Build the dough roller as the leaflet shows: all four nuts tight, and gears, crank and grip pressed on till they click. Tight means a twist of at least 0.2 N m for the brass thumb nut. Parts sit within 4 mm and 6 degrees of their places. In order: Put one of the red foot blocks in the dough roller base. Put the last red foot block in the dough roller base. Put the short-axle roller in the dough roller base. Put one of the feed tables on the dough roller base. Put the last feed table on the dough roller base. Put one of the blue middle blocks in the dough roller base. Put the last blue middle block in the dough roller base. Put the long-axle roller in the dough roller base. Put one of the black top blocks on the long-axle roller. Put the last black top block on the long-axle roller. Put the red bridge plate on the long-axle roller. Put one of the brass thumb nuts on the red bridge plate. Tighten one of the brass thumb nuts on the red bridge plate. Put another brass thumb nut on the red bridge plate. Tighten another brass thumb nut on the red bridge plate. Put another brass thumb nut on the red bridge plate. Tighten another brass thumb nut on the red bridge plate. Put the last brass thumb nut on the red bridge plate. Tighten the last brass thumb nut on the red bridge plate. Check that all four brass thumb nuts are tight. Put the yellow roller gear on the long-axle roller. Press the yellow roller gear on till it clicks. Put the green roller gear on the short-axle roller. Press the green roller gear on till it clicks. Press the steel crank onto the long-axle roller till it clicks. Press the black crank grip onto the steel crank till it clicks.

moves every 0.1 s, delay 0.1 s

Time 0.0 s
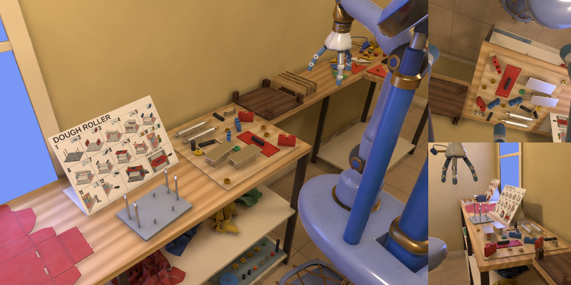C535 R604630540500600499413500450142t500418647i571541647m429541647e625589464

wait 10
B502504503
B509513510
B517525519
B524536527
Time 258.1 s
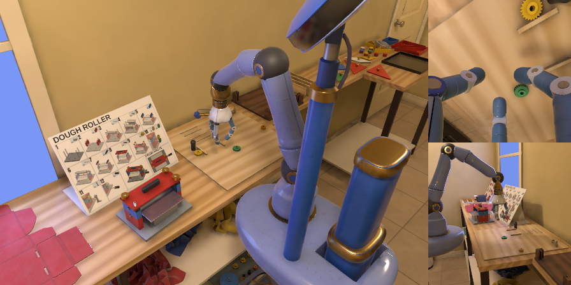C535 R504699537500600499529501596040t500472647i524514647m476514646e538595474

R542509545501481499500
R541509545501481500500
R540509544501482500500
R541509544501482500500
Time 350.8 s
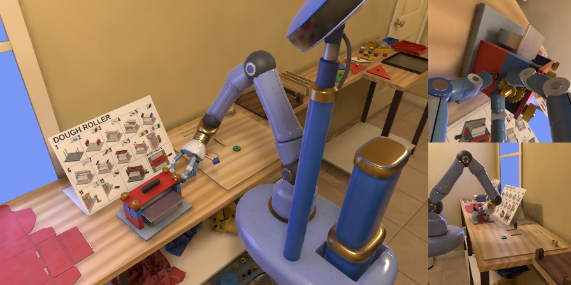C535 R466707483453555431449419470026t500478645i518509645m481509645e533606497

hold
Rm497502500
Rt500499500i501501500
hold
R503500503
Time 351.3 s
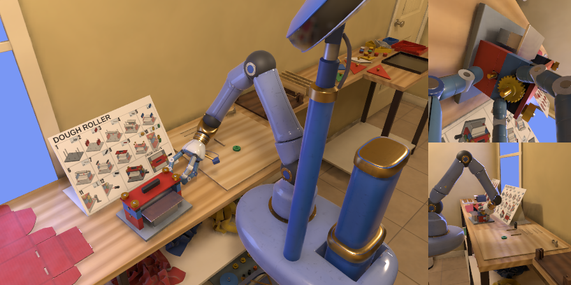C535 R466707483453555431449419470046t500469647i527516647m473516647e533606497

R506500506
R508498509
R509496510
R506497507
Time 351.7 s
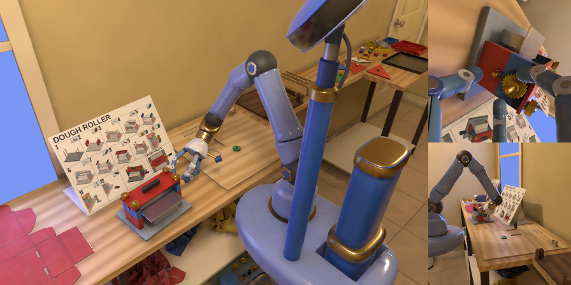C535 R468707486453555431449419470046t500469647i527516647m473515646e534606498

hold
hold
hold
hold
R507497508503500495500t500498500i502501500m498501500
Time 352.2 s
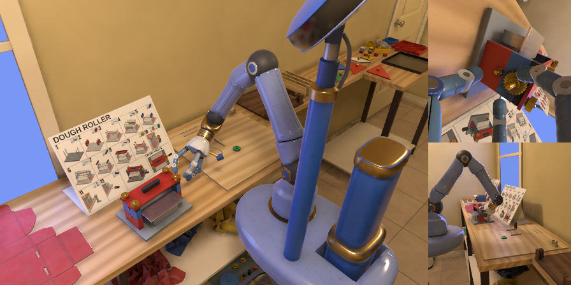C535 R469706488453555431449419470046t500469647i527516647m473515646e535606498

R514495517507500489500
R522492527511501483500
R527491536515502478500
R532491541518502474500
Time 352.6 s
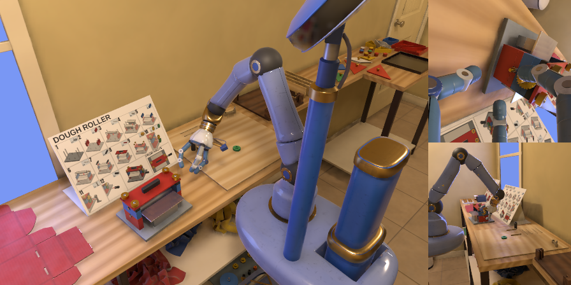C535 R477704497464571439435434461050t500467647i528517647m472516647e537603493

R533493544520503472500
R534497545521503472500
R534501545521503473500e489500489
R534504545522504473500e485502492
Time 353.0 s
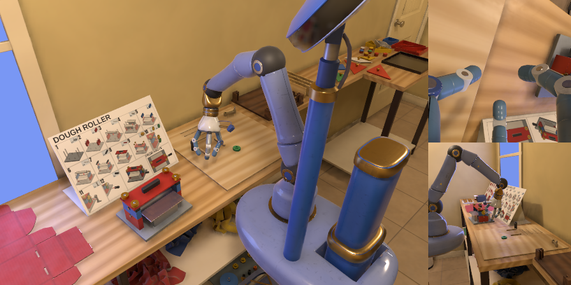C535 R492703516495593464416476452050t500467647i529517647m471516647e538599486

R534507544523504473500e482505495
R534511543523504474500e478508498
R533514543523503476500e474512500
R531516540523503478500
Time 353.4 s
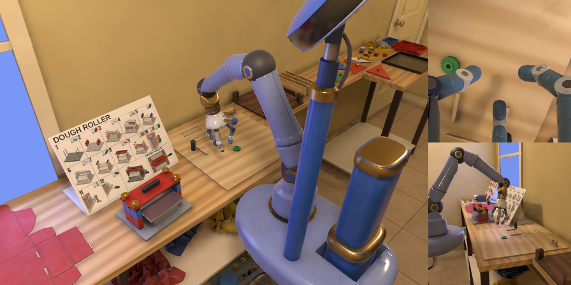C535 R507707536529596494413524457050t500467647i529517647m471516647e531601484

R527515535521502480500
R521512526516501484500
R513508518511501490500
R507504509506500495500
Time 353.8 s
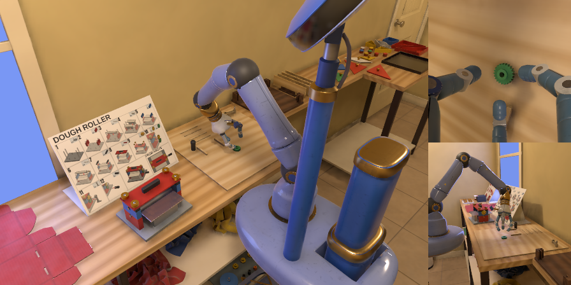C535 R518712550551584516421554470050t500467647i529517647m471516647e520608485

R503502503
R501501500501500499500
hold
hold
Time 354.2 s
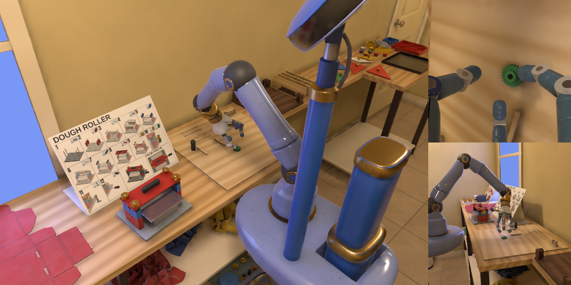C535 R519713552554582519423557472050t500467647i529517647m471516647e517609485

R505504501
R509509502
R510513502
R507515501
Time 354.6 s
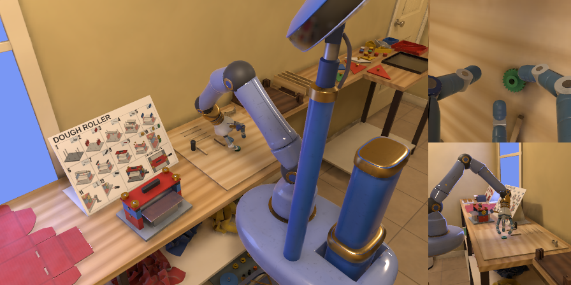C535 R521716552554582520423557472050t500467647i529517647m471516647e517610486

R503513501
R501510501t500503500i497498500m502499500
R500506500t500509500i492495500m507496500
R500503500t500509500m508496500
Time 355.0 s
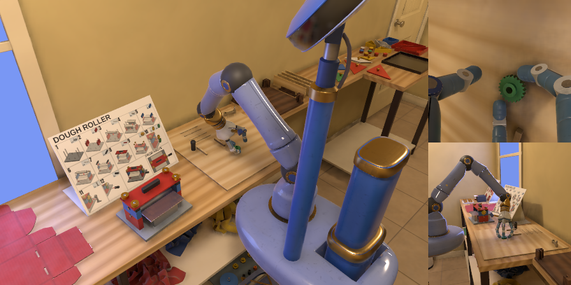C535 R523721553554582520423557472047t500469647i527515647m472515646e515612488

Rt500504499i494498498m505498499
R500501500t500507497i490496496m510495497
Rt500508497i488495495m511494496
Ri489495496m511495496
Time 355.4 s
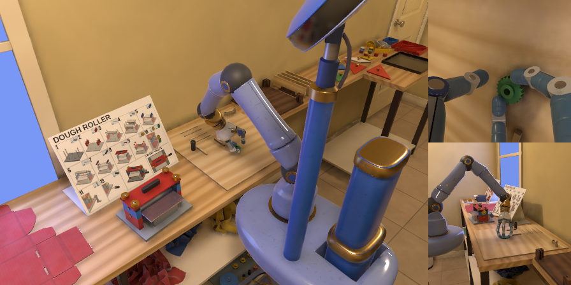C535 R523721553554582520423557472030t500479645i521510645m478511646e515613488

hold
hold
hold
hold
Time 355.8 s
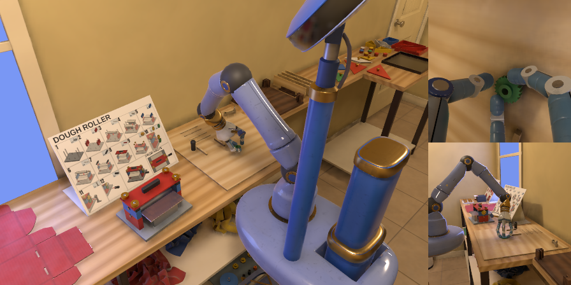C535 R523721553554582520423557472024t500483644i520507645m479508645e515613488

hold
R500499500
R500497500
R501495500
R501493500
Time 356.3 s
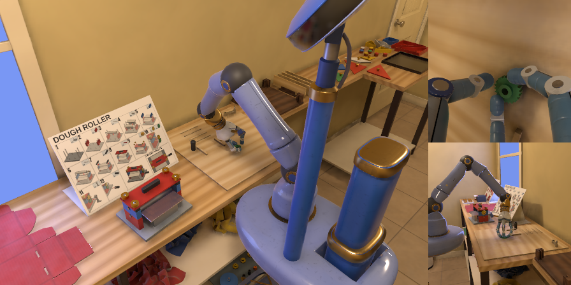C535 R523720553554582520423557472024t500484643i520507645m479508645e515612488

R500490500
R500486500
R500484500
R500487500
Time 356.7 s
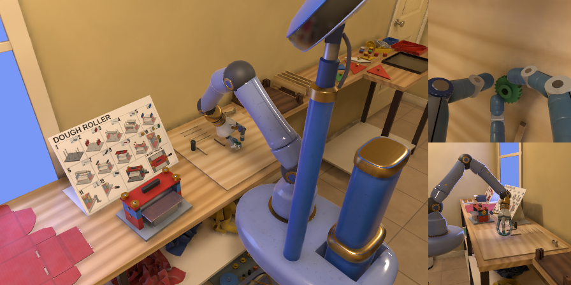C535 R523716553554582520423557472024t500484643i520507645m479508645e517610487

R500492500
R500496500
hold
hold
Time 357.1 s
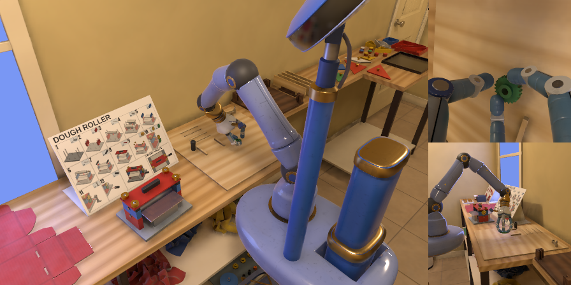C535 R523713553554582520423557472024t500484643i520507645m479508645e519608486

hold
R497489495497500503500
R491478489493499507500
R481479476486498515500
R471486464478498523500
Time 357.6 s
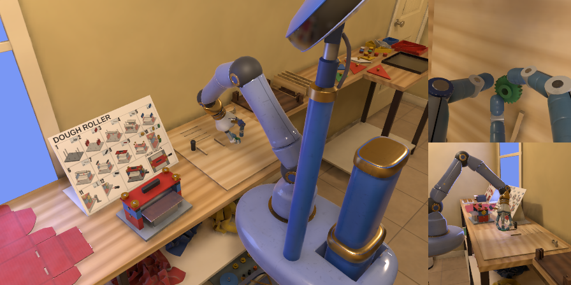C535 R521708550550585516421552469024t500484643i520507645m479508645e523605485

R465492456474497528500
R463496453473496531500
R462498453473496532500
R462498453473497533500
